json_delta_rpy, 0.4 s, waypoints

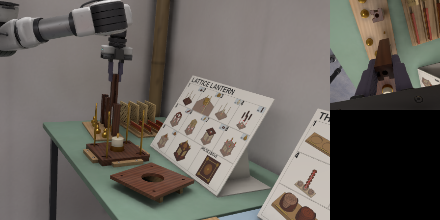R 660 99 221, -1 0 -100, 100 -9 -1, 24. Base. Camera 160 -1197 420, 48 85 -22, 88 -47 9

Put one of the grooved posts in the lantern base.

{"arm": {"position": {"x": -2.3, "y": -72.7, "z": 65.9}, "rotation": {"roll": 0.1, "pitch": -0.1, "yaw": 2.9}, "grip": 0.00}, "base": {"forward": 0.2, "left": 0.1, "turn_left": 0.0}}
